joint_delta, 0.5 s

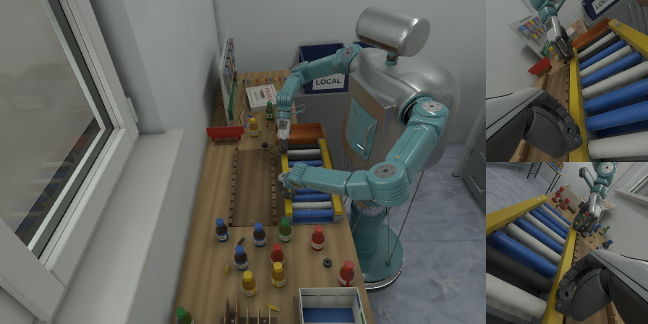R joints 46 53 -58 122 65 -59 -4, 391 -140 81, 0 0 -100, 46 89 0, 20, tips 11 29 124, 21 61 124, 4 67 125. L joints 91 44 -109 98 108 -37 -37, 463 130 80, -1 0 -100, -21 98 0, 20, tips 18 -30 124, 21 -65 124, 4 -64 124. Torso joints 365. Base. Camera 726 958 1013, -9 -75 -65, -97 21 -9

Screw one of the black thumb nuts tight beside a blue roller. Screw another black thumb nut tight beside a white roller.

R468494515545365472691485t510531487i499485494m500488495 L461474562432586395302484t499470488i499518493m501507497 B500500500
